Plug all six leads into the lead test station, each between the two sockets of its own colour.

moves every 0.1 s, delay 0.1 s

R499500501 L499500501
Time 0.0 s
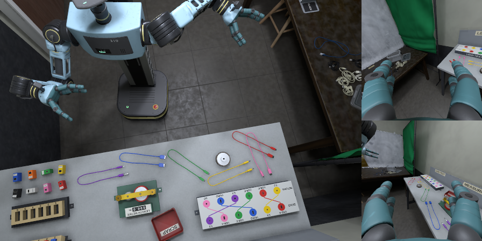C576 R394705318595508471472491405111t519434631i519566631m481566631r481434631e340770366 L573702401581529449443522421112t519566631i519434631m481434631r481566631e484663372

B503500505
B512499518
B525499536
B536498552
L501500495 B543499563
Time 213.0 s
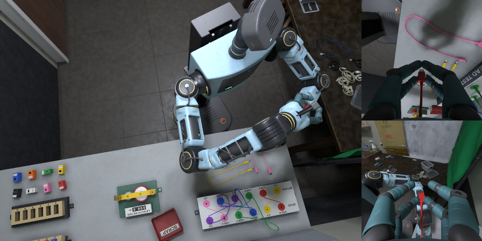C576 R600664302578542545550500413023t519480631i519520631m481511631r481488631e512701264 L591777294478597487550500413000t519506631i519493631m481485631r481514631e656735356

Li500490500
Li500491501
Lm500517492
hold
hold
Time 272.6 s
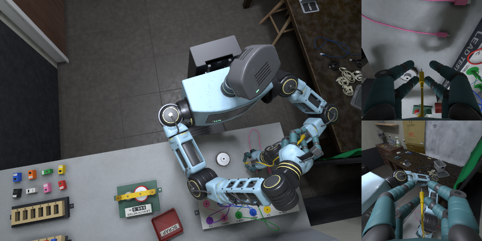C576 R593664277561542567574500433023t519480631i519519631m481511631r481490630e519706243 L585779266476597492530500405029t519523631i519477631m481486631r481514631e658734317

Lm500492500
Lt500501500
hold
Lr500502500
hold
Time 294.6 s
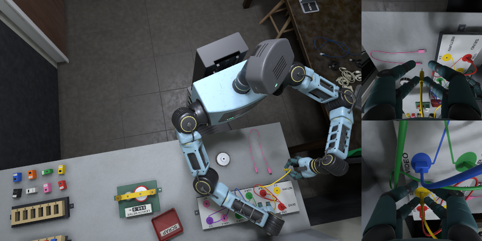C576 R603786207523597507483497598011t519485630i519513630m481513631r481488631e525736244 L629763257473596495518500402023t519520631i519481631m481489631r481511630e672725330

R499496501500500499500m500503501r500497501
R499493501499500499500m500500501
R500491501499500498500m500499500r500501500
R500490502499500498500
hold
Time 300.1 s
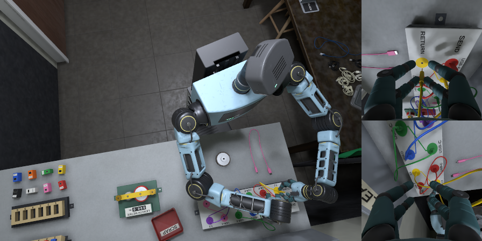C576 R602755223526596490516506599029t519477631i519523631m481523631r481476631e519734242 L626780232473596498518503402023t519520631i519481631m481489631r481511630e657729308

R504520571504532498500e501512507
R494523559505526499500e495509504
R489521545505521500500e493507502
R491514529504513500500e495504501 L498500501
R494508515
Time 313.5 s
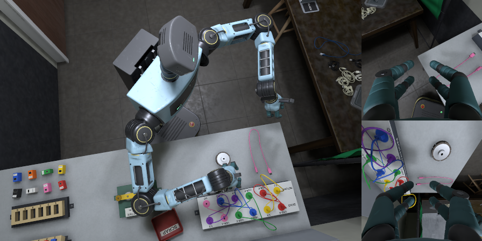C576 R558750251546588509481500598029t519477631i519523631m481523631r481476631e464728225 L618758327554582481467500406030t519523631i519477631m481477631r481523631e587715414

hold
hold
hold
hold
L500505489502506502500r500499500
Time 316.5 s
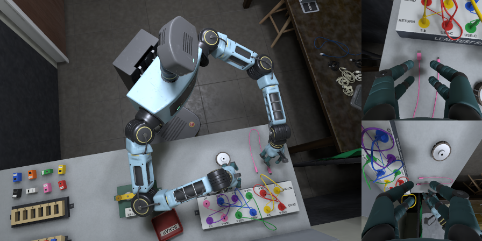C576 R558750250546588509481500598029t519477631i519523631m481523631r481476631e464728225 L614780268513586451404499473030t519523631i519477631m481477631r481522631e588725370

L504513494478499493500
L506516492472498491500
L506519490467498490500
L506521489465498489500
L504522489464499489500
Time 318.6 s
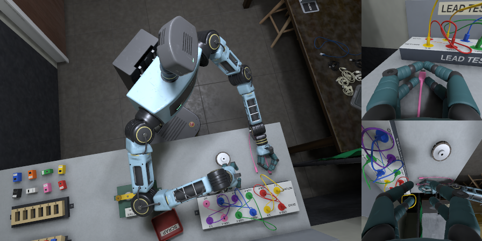C576 R558750250546588509481500598029t519477631i519523631m481523631r481476631e464728225 L619798259531520407405500469000t519508626i519498624m481492626r481509627e573752372

L499502500m500488505r500512505
L499503501m500486506r500514506
Lm500487504r500513504
Lt500501500m500490503r500510503
Lm500492502r500509502
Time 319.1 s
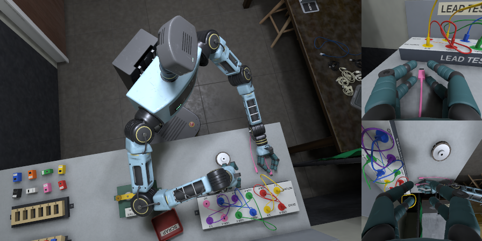C576 R558750251546588509481500598029t519477631i519523631m481523631r481476631e464728225 L619797259531520407405500469019t519518631i519483631m481481631r481517631e573751372

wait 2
Lt500495500i500505500m500505500r500496500
Lm500507499r500494500
Lt500495500i500505500
Lt500495500i500505500m500508499r500493499
Lt500495500i500505500m500508499r500492499
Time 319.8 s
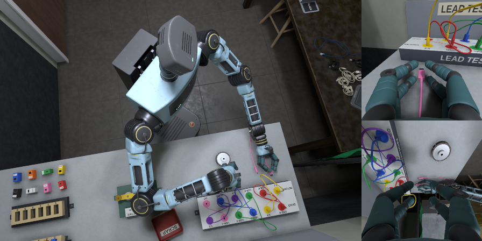C576 R558750251546588509481500598029t519477631i519523631m481523631r481476631e464728225 L619797259530520407405500469010t519513631i519487631m481483632r481517632e573751371

Lt500495500i500505500m500507499r500492499
Lt500495500i500505500m500507499r500492499
Lt500495500i500505500m500508499r500491499
Lt500497498i500505498m500508497r500490496
Lt500494497i500510496m500512495r500486494
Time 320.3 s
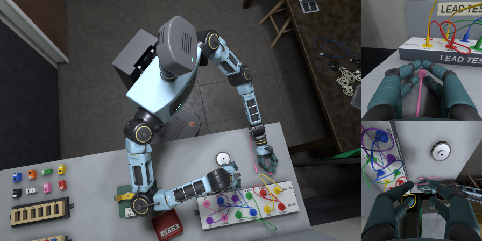C576 R558750250546588509481500598029t519477631i519523631m481523631r481476631e464728225 L618797259530520407405500469000t519506632i519492632m481489632r481513633e573751371

L501503501501500500500t500496498i500506497m500507497r500490496
hold
Lt500493497i500511495m500510496r500487495
Lt500492496i500513494m500511495r500485494
Lt500491496i500514493m500512494r500484493
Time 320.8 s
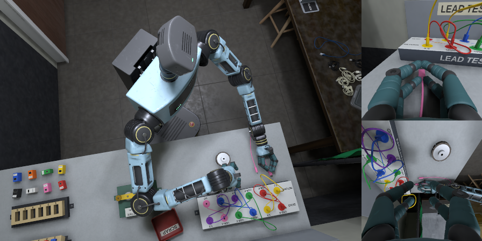C576 R558750250546588509481500598029t519477631i519523631m481523631r481476631e464728225 L618798258530520407405500469000t519505630i519494631m481493630r481510631e573751371

Lt500491496i500515493m500513494r500483493
Lt500515501i500490500
Lr500484493
hold
Li500491501
hold
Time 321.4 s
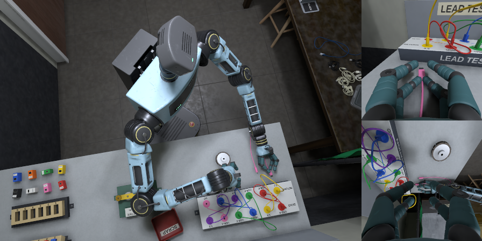C576 R558750250546588509481500598029t519477631i519523631m481523631r481476631e464728225 L618797258530520407405500469019t519520631i519484631m481493630r481509632e573751371

Li500496500
hold
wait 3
L500502502t500503499i500497500m500482500r500516499
L500500502t500503500m500479500r500518499
L500500502t500502500m500477500r500520499
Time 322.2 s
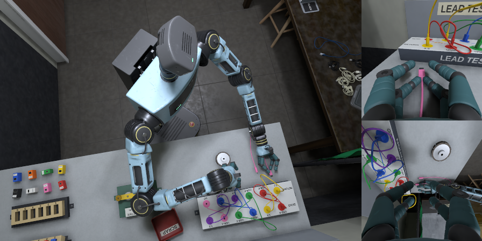C576 R558750250546588509481500598029t519477631i519523631m481523631r481476631e464728225 L619798258530520407405500469027t519522631i519479631m481485630r481515630e573751371

Lm500482500r500517499
L500496502m500488500
L499490502m500493500r500507500
L498482506m500498501r500503501
L496476509m500506501r500495501
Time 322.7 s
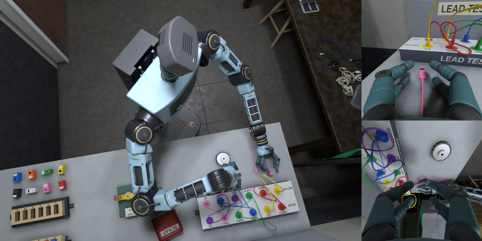C576 R558750250546588509481500598029t519477631i519523631m481523631r481476631e464728225 L619796259530521407405500469029t519523631i519478631m481467630r481532630e573752374

L496480509m500509501r500492501
L497487507m500509500r500492501
Lm500506500
L499497501r500497500
hold
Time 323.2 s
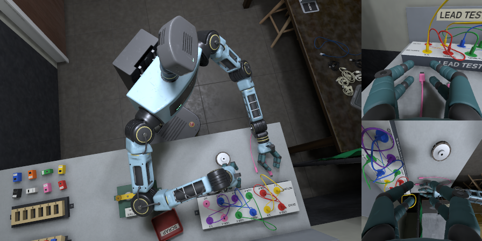C576 R558750250546588509481500598029t519477631i519523631m481523631r481476631e464728225 L618791261530521407405500469029t519523631i519478631m481477631r481524631e573753379

Lr500499500
L499500500
L501506493500499500500
L503513485
L503519484500498500500
L502520489
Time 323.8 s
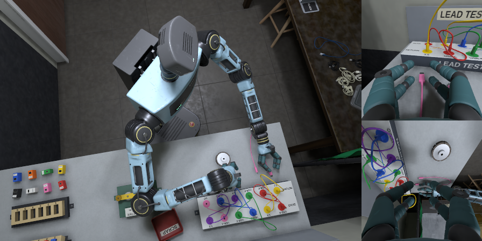C576 R558750251546588509481500598029t519477631i519523631m481523631r481476631e464728225 L619793258531520407405500468029t519523631i519478631m481477631r481523631e573752373

L501515495
hold
hold
hold
hold
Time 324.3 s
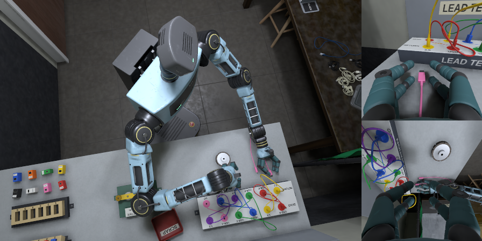C576 R558750251546588509481500598029t519477631i519523631m481523631r481476631e464728225 L619797256532520407405500467029t519523631i519478631m481478631r481523631e572751368

hold
L499499501t500496499i500505499m500505499r500495499
L499498501t500485495i500522492m500522492r500478492
Lt500474488i500538480m500538480r500462480
Lt500471484i500541472m500541472r500458472
L499500501t500509505i500487506m500495503r500505503
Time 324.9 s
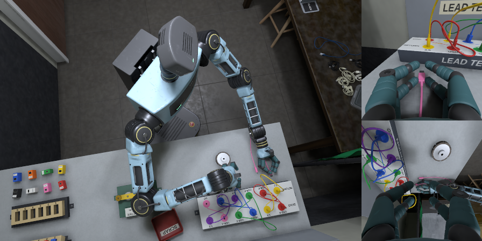C576 R558750250546588509481500598029t519477631i519523631m481523631r481476631e464728225 L619797256532521408406500467000t519508626i519497624m481487629r481513628e572751369

L499502501t500511505i500484507m500493503r500507503
Li500484506m500493503r500507503
Li500490503m500494502r500506502
Lm500495502r500505502
hold
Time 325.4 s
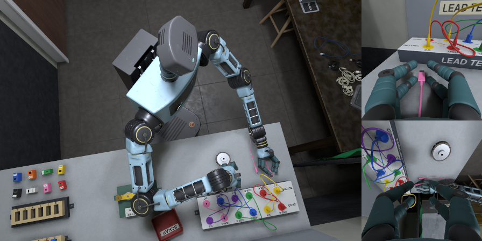C576 R558750250546588509481500598029t519477631i519523631m481523631r481476631e464728225 L619797256532520407405500467020t519518631i519482631m481482631r481517631e572751368

Li500500501m500496501
Lr500504501
Lt500496500i500505500m500505500r500495500
Li500506500m500506500r500494500
Lt500496500i500506499m500507499r500493499
Lt500496500i500506500m500508499r500492499
Lt500496500i500505500m500508499r500492499
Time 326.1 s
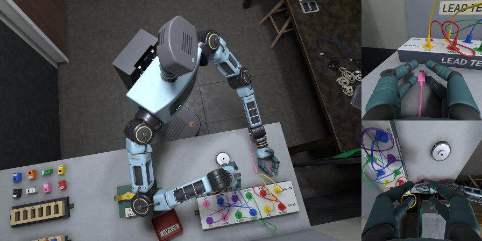C576 R558750250546588509481500598029t519477631i519523631m481523631r481476631e464728225 L619797256532520407405500467011t519514631i519487631m481484632r481515632e572751368

Lt500496500i500505500m500502499r500498499
Lt500496500i500505500
Lt500496501i500505500
Lt500496500r500498499
Lt500495500
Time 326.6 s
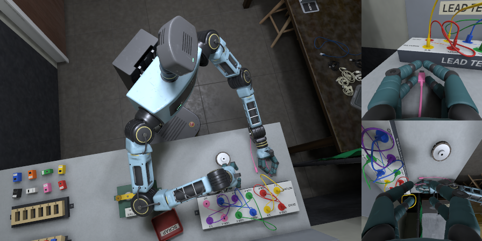C576 R558750250546588509481500598029t519477631i519523631m481523631r481476631e464728225 L619797256532520407405500467000t519508631i519494631m481485632r481515632e572751368

Lt500492496i500513493m500515494r500485494
Lt500489493i500519489m500521490r500479490
Lt500496497i500510495m500511496r500489496
Lt500499499i500504498m500506498r500494498
Lt500500499i500503498
Lt500499499
hold
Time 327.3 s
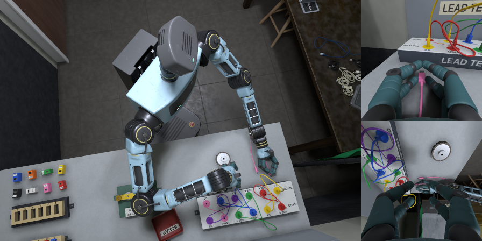C576 R558750250546588509481500598029t519477631i519523631m481523631r481476631e464728225 L619797256532520407405500467000t519508630i519495630m481486631r481514631e572751368

Lt500511501i500489501m500508499r500492499
Lt500512501i500489500m500518492r500483492
Li500488501
Li500492500
Lm500517492
Li500497500
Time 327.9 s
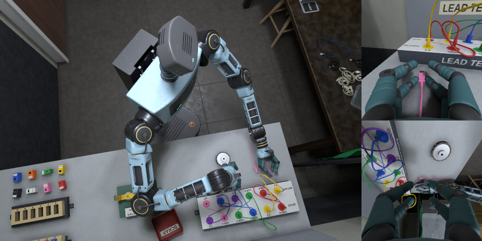C576 R558750250546588509481500598029t519477631i519523631m481523631r481476631e464728225 L619797256532520407405500467021t519520631i519482631m481487631r481514631e572751368

Lm500516492
hold
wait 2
L499497502
L499491502
L499481502
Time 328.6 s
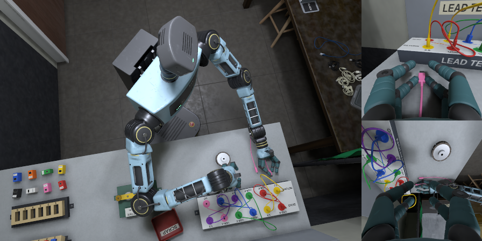C576 R558750250546588509481500598029t519477631i519523631m481523631r481476631e464728225 L619797256532521408406500467023t519520631i519481631m481487631r481514631e572751369

L498471501500500501500
L497458501500499501500
L495446502500497501500
L494433504500497501500e484518516
L494425507501496501500e486515512
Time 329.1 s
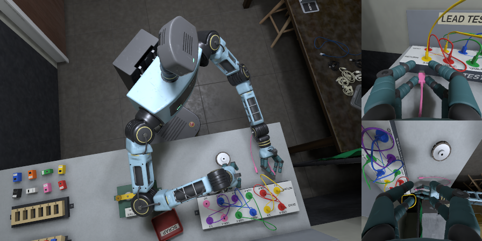C576 R558750250546588509481500598029t519477631i519523631m481523631r481476631e464728225 L618781255533522408406499466023t519520631i519481631m481487631r481514631e569756376

L494420510501497501500e494506509
L492419510501498502500e501500505
L490418510501500502500
L487419510501501502500
L485420509501503502500
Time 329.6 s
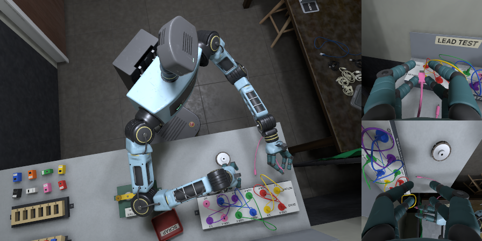C576 R558750250546588509481500598029t519477631i519523631m481523631r481476631e464728225 L615750259535525410407497463023t519520631i519481631m481487631r481514631e569756378

L484420509501504503500
L483420508502505503500
L482419507502506502500e524468485
L482420506503508502500e524464481
L481420505503509501500e523459478
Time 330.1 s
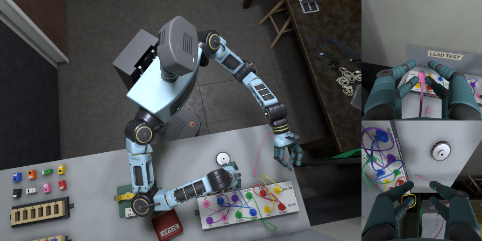C576 R558750250546588509481500598029t519477631i519523631m481523631r481476631e464728225 L609718262528528408405495469023t519520631i519481631m481487631r481514631e578745374

L482419504504511501500e522453475
L482419502504512501500
L482419498504514500500
L483420495505515499500
L484424490506517498500
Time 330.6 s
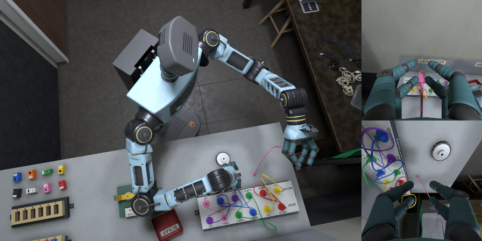C576 R558750250546588509481500598029t519477631i519523631m481523631r481476631e464728225 L602687261513534407401495485023t519520631i519481631m481487631r481514631e586725364

L486429486506518497500e497429465
Re501500500 L489441484506517497500e490435467
L492454484505514497500
L494472489503509498500
L497485494
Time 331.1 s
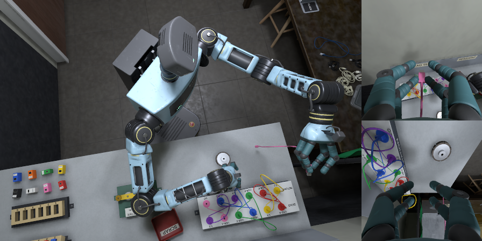C576 R558750250546588509481500598029t519477631i519523631m481523631r481476631e464728225 L598665255494542409400499506023t519520631i519481631m481487631r481514631e583700352

hold
hold
hold
hold
L499500502
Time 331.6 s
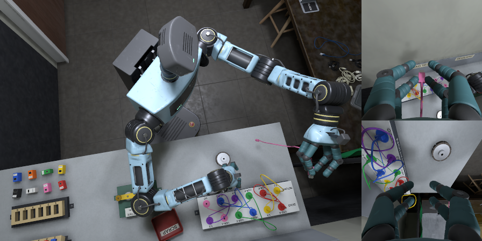C576 R558750250546588509481500598029t519477631i519523631m481523631r481476631e464728225 L597664254493542409400499507023t519520631i519481631m481487631r481514631e583698351

hold
hold
hold
hold
hold
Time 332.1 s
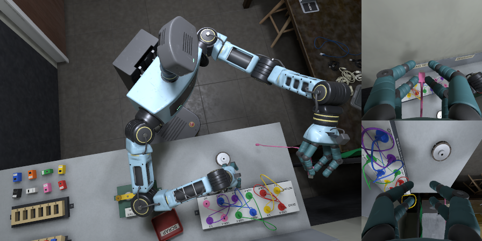C576 R558750250546588509481500598029t519477631i519523631m481523631r481476631e464728225 L597664254493542409400499507023t519520631i519481631m481487631r481514631e583699351

hold
hold
hold
hold
hold
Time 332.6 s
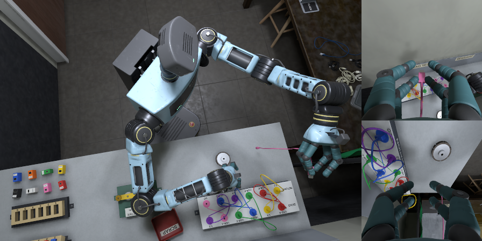C576 R558750250546588509481500598029t519477631i519523631m481523631r481476631e464728225 L597664254493542409400499507023t519520631i519481631m481487631r481514631e583699351

R508501510501500503500
R518504520502500507500
R532512531501500511500
R542520538500500514500
R549525540497500514500
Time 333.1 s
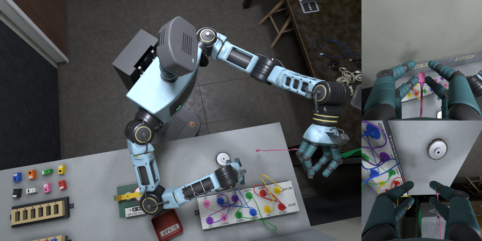C576 R566753257537592510481496598029t519477631i519523631m481523631r481476631e478730229 L597664254493542409400500507023t519520631i519481631m481487631r481514631e583699351

R551524538495500512500
R546518530494500508500
R538512522495500505500
R525506514
hold
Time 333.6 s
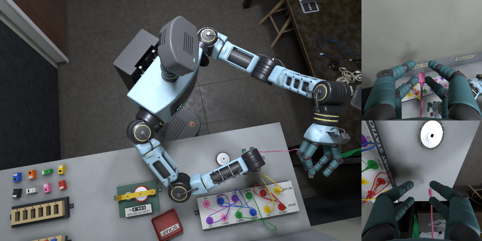C576 R583761269525597505482499598029t519477631i519523631m481523631r481476631e500729240 L598664255493542409400499507023t519520631i519481631m481487631r481514631e583699351

hold
hold
hold
hold
hold
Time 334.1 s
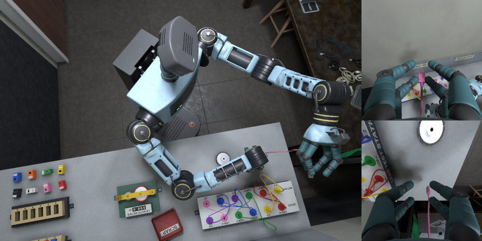C576 R584761269526597505482500598029t519477631i519523631m481523631r481476631e501728241 L597664254493542409400499507023t519520631i519481631m481487631r481514631e583699351

hold
hold
R500499500
hold
R500499501
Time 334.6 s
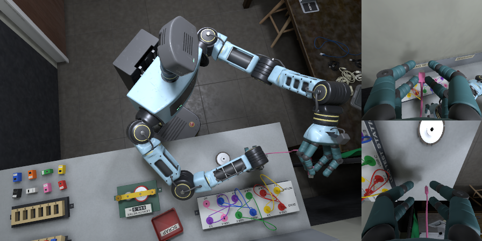C576 R584761269526597505482500598029t519477631i519523631m481523631r481476631e501728241 L597664254493542409400499507023t519520631i519481631m481487631r481514631e583699351

hold
hold
hold
hold
hold
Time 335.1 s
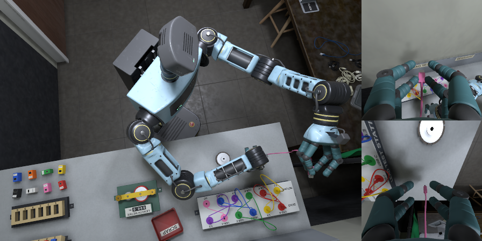C576 R585761269526596505482500598029t519477631i519523631m481523631r481476631e501728241 L597664254493542409400499507023t519520631i519481631m481487631r481514631e583699351

hold
hold
hold
hold
hold
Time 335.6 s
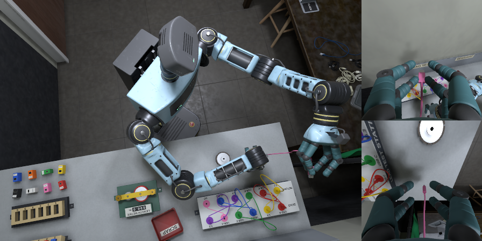C576 R585761269526596505482500598029t519477631i519523631m481523631r481476631e501728241 L597664254493542409400499507023t519520631i519481631m481487631r481514631e583699351

hold
hold
hold
hold
R504506500500489500500
